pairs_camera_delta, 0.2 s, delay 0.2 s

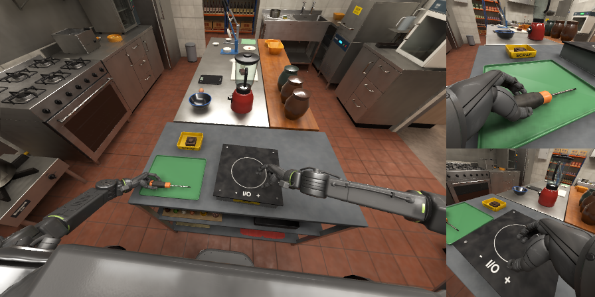R 154 124 599, -52 57 64, -11 -78 61, 44, tips 13 11 105, 20 68 105, 6 68 105, -8 34 55, -18 33 50. L -332 175 745, 70 50 51, -11 78 -62, 26, tips 14 -18 105, 21 -57 106, 5 -57 106, -9 -36 46, -18 -35 42. Base. Head 6 52. Camera 719, 0 -62 -78

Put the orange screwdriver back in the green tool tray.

R: position x=+0 y=+0 z=+0 thumb thumb_x=+0 thumb_y=+0 thumb_z=+0 index index_x=+0 index_y=+0 index_z=+0 ring ring_x=+0 ring_y=+0 ring_z=-1 little little_x=+0 little_y=+0 little_z=+0 | L: position x=+0 y=+0 z=+1 rotation rx=+0.0 ry=-0.2 rz=+0.2 grip=+3 thumb thumb_x=+0 thumb_y=+2 thumb_z=+0 index index_x=+0 index_y=-1 index_z=+0 middle middle_x=+0 middle_y=-1 middle_z=+0 ring ring_x=+0 ring_y=+0 ring_z=+0 little little_x=+0 little_y=+0 little_z=+0 | base forward=+0 left=+0 turn_left=+0.0
